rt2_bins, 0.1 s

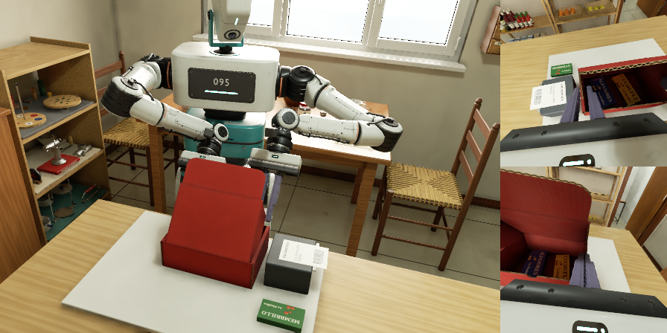R 447 -47 125, 89 -17 -42, -18 -98 1, 2. L 486 164 148, 67 -13 -73, -20 -98 0, 18. Base. Camera 1290 176 733, -87 -6 -49, -9 99 5

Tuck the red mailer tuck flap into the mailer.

0 128 128 128 128 128 128 254 119 131 141 129 133 128 219 128 128 128
